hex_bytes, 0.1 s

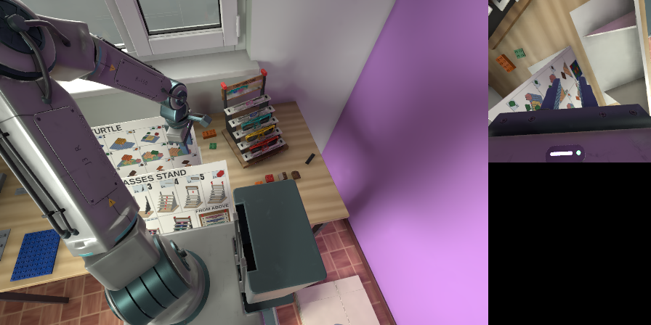R -190 629 471, 0 100 0, -15 0 -99, 29. Base. Head -101 57. Camera 868, 0 84 54, 100 0 0

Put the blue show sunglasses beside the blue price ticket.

800800800800800800BD094B800800800800
